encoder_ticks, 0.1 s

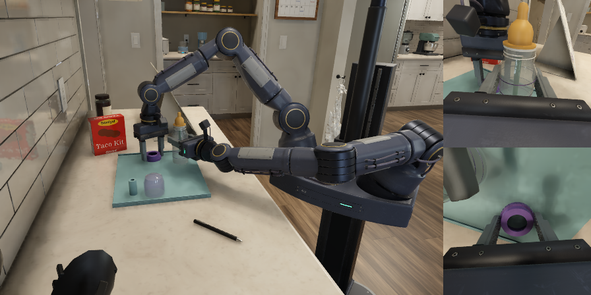R joints 49 27 9 80 -22 61 -111, 394 -566 24, 0 0 -100, 98 -20 0, 57. L joints -26 99 58 58 43 19 53, 351 -481 97, -18 -98 0, -98 18 0, 54. Torso joints 521. Base. Camera 1103 220 480, -76 -53 -38, -58 82 3
2605,2360,2149,2955,1800,2741,780,57,1751,3172,2713,2707,2533,2266,2656,54,521,0,0,2048

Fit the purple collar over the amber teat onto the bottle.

2605,2357,2150,2954,1801,2746,780,46,1751,3172,2713,2707,2533,2266,2655,44,521,0,0,2048
